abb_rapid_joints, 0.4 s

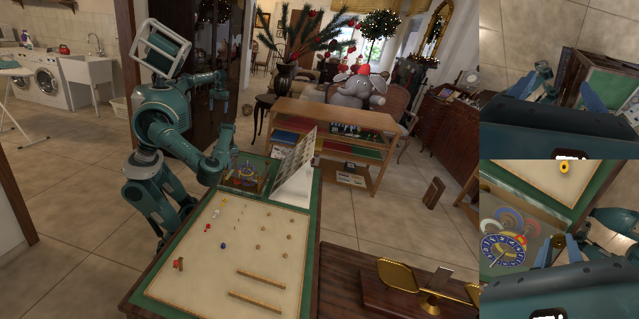R joints 71 45 -75 129 -99 98 151, 335 -139 106, 0 3 -100, -94 -34 -1, 27. L joints 142 88 -119 128 -74 107 110, 299 360 241, 0 0 -100, 92 -38 0, 86. Torso joints 366. Base. Camera 281 -1164 714, 10 88 -47, 99 -7 9
T_ROB_R: MoveAbsJ [70.6,45.1,-74.8,128.9,-99.5,97.9,151.4], vmax, fine, tool0;
T_ROB_R: g_MoveTo 26.7;
T_ROB_L: MoveAbsJ [142.1,88.3,-119.2,128.4,-74.0,106.7,109.8], vmax, fine, tool0;
T_ROB_L: g_MoveTo 86.0;
Set_torso [366.5];
Set_base [0.0,0.0,0.0];

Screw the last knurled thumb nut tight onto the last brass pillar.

T_ROB_R: MoveAbsJ [69.8,44.9,-74.0,129.0,-99.6,98.6,165.7], vmax, fine, tool0;
T_ROB_R: g_MoveTo 0.0;
T_ROB_L: MoveAbsJ [142.0,88.3,-119.2,128.5,-74.0,106.7,109.8], vmax, fine, tool0;
